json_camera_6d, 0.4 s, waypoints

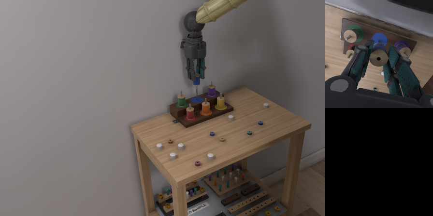R 146 -145 1421, 8 86 50, 88 -30 37, 31. Base. Camera 776, -8 -86 -50
{"arm": {"position": [0.146, -0.145, 1.421], "rotation": [-0.466, -0.409, 0.784, 0.881, -0.297, 0.369], "gripper": 0.031}, "base": [0.000, 0.000, 0.000]}

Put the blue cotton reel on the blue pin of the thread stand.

{"arm": {"position": [0.149, -0.122, 1.434], "rotation": [-0.466, -0.410, 0.784, 0.881, -0.298, 0.368], "gripper": 0.023}, "base": [0.000, 0.000, 0.000]}
